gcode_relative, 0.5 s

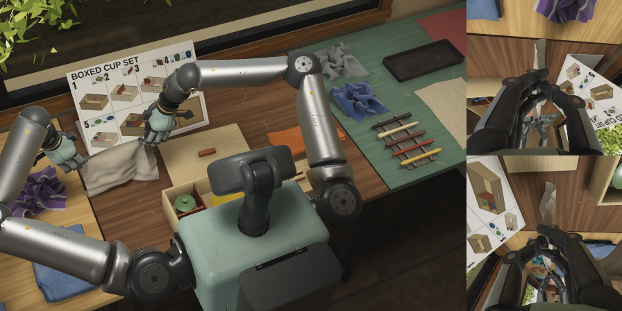R 567 74 216, 17 34 -92, -98 4 -17, 0, tips 0 -5 146, 23 -3 145, 0 11 149, -23 -1 145. L 570 289 213, 19 -33 -92, 98 7 18, 0, tips 0 1 143, 23 -1 145, 0 -11 149, -23 -1 145. Base. Camera -525 382 1554, 55 -30 -78, -42 -91 5

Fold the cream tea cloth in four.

T1 G91 G1 X-28.2 Y-0.7 Z-28.4 A-2.4 B2.8 C0.7 S0.0
T2 G91 G1 X-27.5 Y-1.2 Z-27.6 A2.4 B2.7 C-0.5 S0.0
